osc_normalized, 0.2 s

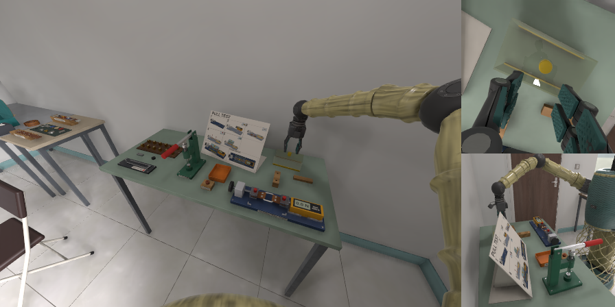R 926 -216 140, -1 1 -100, -14 -99 -1, 52. Base. Camera 137 13 626, 81 13 -57, 16 -99 0

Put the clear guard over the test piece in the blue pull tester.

[0.143, -0.022, -0.002, -0.005, -0.005, -0.168, 0.07, 0.000, 0.000, 0.000]
